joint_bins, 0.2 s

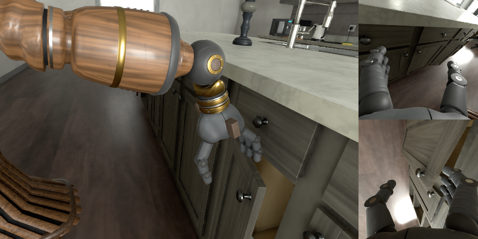R joints -2 41 83 34 -61 3, 506 -549 723, 35 -13 -93, 93 -7 36, 100, tips 0 -60 145, 23 58 147, 0 58 147, -23 58 147. L joints 10 34 76 100 -61 25, 623 332 873, 58 -73 -36, -70 -68 24, 126, tips 0 76 145, 23 -74 147, 0 -74 147, -23 -74 147. Torso joints 769. Camera 192 -821 999, 49 77 -41, 86 -51 8

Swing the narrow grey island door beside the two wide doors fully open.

147 120 104 126 128 152 203 128 128 128 128 128 128 128 128 128 128 128 128 128 128 129 128 128 128 255 128 128 128 128 128 128 128 128 128 128 128 128 128
